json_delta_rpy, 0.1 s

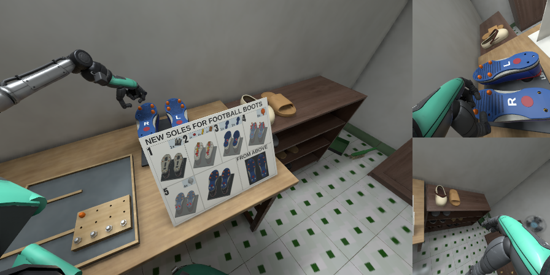R 480 -335 551, 0 0 -100, 100 0 0, 96, tips 15 -12 123, 21 106 124, 4 106 125, -13 107 122, -28 104 102. L 547 502 197, 0 0 -100, -90 44 0, 15, tips 17 -26 107, 17 -68 108, 6 -43 74, -10 -40 66, -22 -39 59. Base. Head 20 39. Camera 127 29 555, 66 27 -71, 34 -94 -4

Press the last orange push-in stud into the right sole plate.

{"left": {"grip": 0.16}, "base": {"forward": 1.2, "left": -1.1, "turn_left": 0.3}}
